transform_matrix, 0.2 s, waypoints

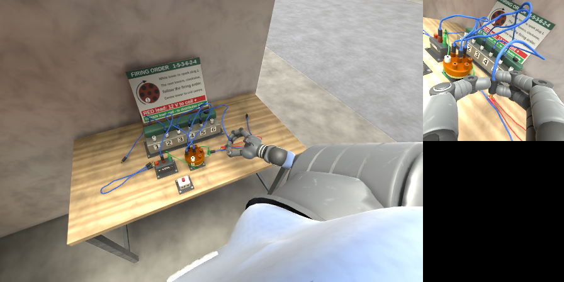R 532 -499 188, 93 15 -35, 28 -89 36, 6, tips 0 -16 158, 15 10 160, -15 15 160. Base. Head -38 50. Camera 111 -58 899, 51 -40 -77, -62 -78 0
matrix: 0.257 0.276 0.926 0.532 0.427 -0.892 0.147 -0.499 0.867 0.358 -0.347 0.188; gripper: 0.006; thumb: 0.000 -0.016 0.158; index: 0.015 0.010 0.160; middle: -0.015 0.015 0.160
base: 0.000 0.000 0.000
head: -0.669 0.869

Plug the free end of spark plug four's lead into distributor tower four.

matrix: 0.186 0.167 0.968 0.530 0.338 -0.936 0.096 -0.457 0.923 0.309 -0.230 0.192; gripper: 0.000; thumb: 0.000 0.001 0.148; index: 0.015 -0.002 0.152; middle: -0.015 0.000 0.152
